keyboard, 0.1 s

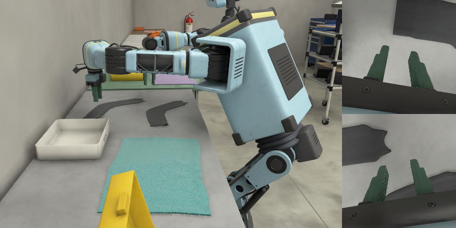R -121 426 1695, -3 100 -2, 88 4 48, 37. L -341 425 1410, 1 100 5, 20 -5 98, 33. Base. Camera 1330, 0 34 94, 100 1 0

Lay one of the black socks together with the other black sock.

R> a6 f9 w3 e1 L> a7 f10 w1 q1
